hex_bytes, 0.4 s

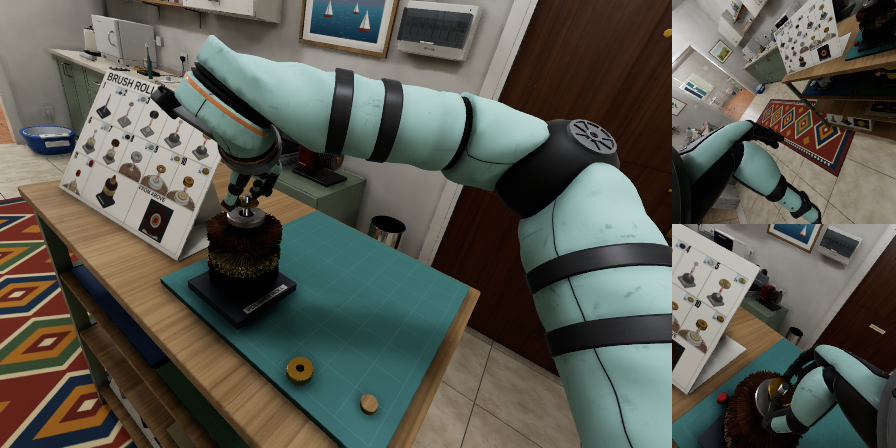R -97 205 396, -30 94 16, 47 0 88, 16, tips 14 19 91, 14 58 92, 5 38 56. L -367 141 -109, 0 100 0, 53 0 -85, 81, tips 13 10 103, 18 -89 104, 3 -90 105. Base. Head -33 14. Camera 1240, 8 48 87, 99 -17 0

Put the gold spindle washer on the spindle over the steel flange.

7B68048C5800800800D7E800800800800800800800800800800800800800800800000800800800800800800800800800800800800800800
